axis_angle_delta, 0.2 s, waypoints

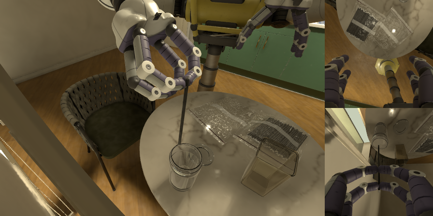R 1044 -74 350, 39 64 -66, -88 48 -6, 0, tips 29 -13 210, 29 10 210, -29 13 211, -29 -13 211. L 531 210 333, 0 0 -100, 0 -100 0, 202, tips 29 117 235, 29 -117 235, -29 -117 235, -29 117 235. Camera 1365 -20 573, -73 -22 -65, -30 95 3

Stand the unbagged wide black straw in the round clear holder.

right position: 0.1 0.1 -0.1; rotation: 0.67 0.65 -0.35 3.3; thumb: 0.0 0.1 -0.1; index: 0.0 -0.2 -0.1; middle: 0.0 -0.3 -0.2; ring: 0.0 0.3 -0.2
left position: 0.0 0.0 0.0; rotation: -0.47 0.87 0.16 0.1
